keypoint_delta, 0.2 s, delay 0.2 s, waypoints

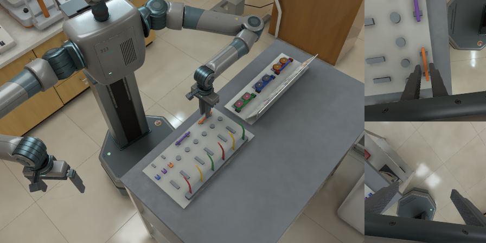R -491 1050 479, 0 100 0, -100 0 6, 128. L 26 1263 939, 0 100 0, -72 0 69, 20. Base. Camera 1316, -5 81 58, 100 7 0

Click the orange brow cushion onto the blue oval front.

R500500501 L501508501500499499500499500 B500500500
